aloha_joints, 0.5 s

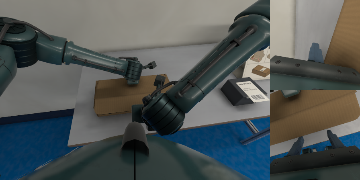R joints 113 12 -120 139 59 -74 131, 321 -44 118, 50 4 -86, 6 -100 -1, 72. L joints 93 10 -118 91 39 -66 18, 579 13 84, 75 3 -67, -66 -5 -75, 0. Torso joints 377. Base. Head 0 50. Camera 103 -1 500, 65 0 -76, 0 -100 0
[1.624, 0.177, -2.059, 1.590, 0.685, -1.158, 0.310, 0.00, 1.967, 0.203, -2.093, 2.426, 1.036, -1.293, 2.287, 0.66, 0.377, 0.000, 0.000, 0.000, -0.001, 0.872]

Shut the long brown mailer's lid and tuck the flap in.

[1.581, 0.176, -2.125, 1.636, 0.475, -1.205, 0.434, 0.00, 2.005, 0.288, -2.099, 2.457, 1.068, -1.281, 2.254, 0.64, 0.376, 0.000, 0.000, 0.001, -0.001, 0.872]
